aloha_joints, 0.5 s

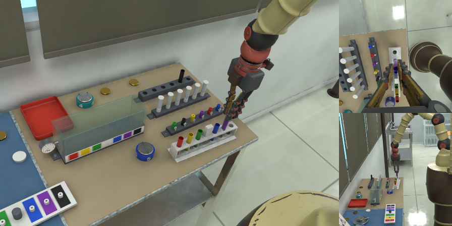R joints 16 16 37 97 -1 29 -111, 518 -139 124, -1 0 -100, -100 -10 1, 14. Torso joints 262. Camera 0 447 782, 59 -41 -69, -43 -89 16
[0.277, 0.285, 0.652, 1.695, -0.012, 0.515, -1.933, 0.10, 0.262]

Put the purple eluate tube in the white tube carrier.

[0.277, 0.348, 0.686, 1.666, -0.012, 0.440, -1.933, 0.07, 0.262]
